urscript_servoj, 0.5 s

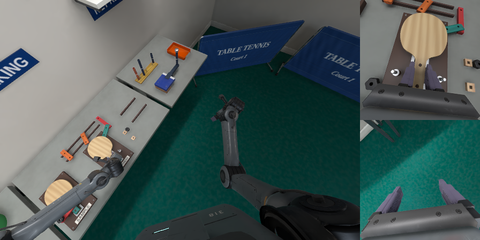R joints 8 -3 16 94 33 -94 109, 473 -355 95, 17 9 -98, 37 -93 -2, 94. L joints 22 63 -77 107 -1 -71 -58, 380 402 49, 45 45 -77, 71 -71 0, 29. Torso joints 577. Base. Camera 214 -13 865, 35 -9 -93, -24 -97 0
servoj([0.1370, -0.0605, 0.2869, 1.6482, 0.5793, -1.6391, 1.9093]) # right
rq_move(0) # right
servoj([0.3789, 1.0991, -1.3422, 1.8732, -0.0207, -1.2344, -1.0126]) # left
rq_move(177) # left
set_torso([0.577])
set_base([0.000, 0.000, 0.0000])

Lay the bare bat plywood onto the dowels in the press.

servoj([0.1364, -0.0589, 0.2879, 1.6495, 0.5791, -1.6406, 1.9085]) # right
servoj([0.3962, 1.0755, -1.3945, 1.8353, 0.0328, -1.2190, -1.0306]) # left
rq_move(255) # left
set_base([0.000, 0.000, 0.0004])
